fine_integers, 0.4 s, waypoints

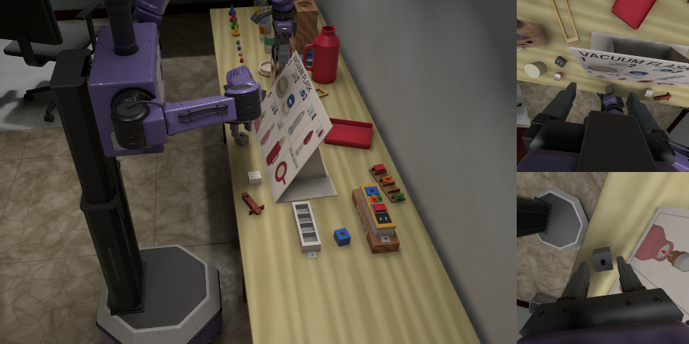R 373 134 56, 0 0 -100, 82 58 0, 50. L 518 202 316, 0 0 -100, 0 -100 0, 94. Base. Camera 249 -1343 1185, 9 74 -67, 99 -12 0
37317,13407,5570,-14412,-27908,-35,5020,51764,20209,31648,-31414,4,-8,9400,0,0,0

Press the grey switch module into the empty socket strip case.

37329,13479,3530,-14429,-27901,-38,5020,51776,20196,31646,-31410,2,-7,9400,0,0,0
